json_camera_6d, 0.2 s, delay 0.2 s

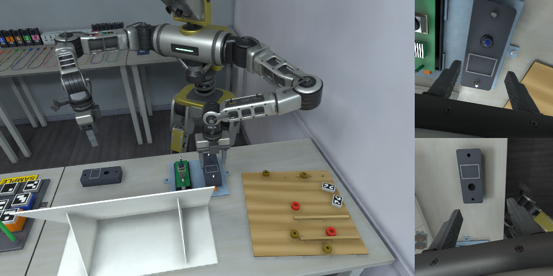R -396 -7 947, 3 77 64, -31 -60 74, 69. L 19 87 971, 3 78 63, 99 -11 9, 68. Base. Camera 772, -2 -77 -63
{"right": {"position": [-0.396, -0.007, 0.947], "rotation": [-0.949, 0.221, -0.224, -0.313, -0.600, 0.736], "gripper": 0.069}, "left": {"position": [0.019, 0.087, 0.971], "rotation": [-0.142, -0.619, 0.772, 0.990, -0.109, 0.095], "gripper": 0.068}, "base": [0.000, 0.000, 0.000]}

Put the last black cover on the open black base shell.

{"right": {"position": [-0.402, 0.078, 0.974], "rotation": [-0.991, 0.100, -0.084, -0.128, -0.625, 0.770], "gripper": 0.069}, "left": {"position": [0.077, 0.075, 0.909], "rotation": [-0.142, -0.620, 0.771, 0.989, -0.109, 0.094], "gripper": 0.068}, "base": [0.000, 0.000, 0.000]}
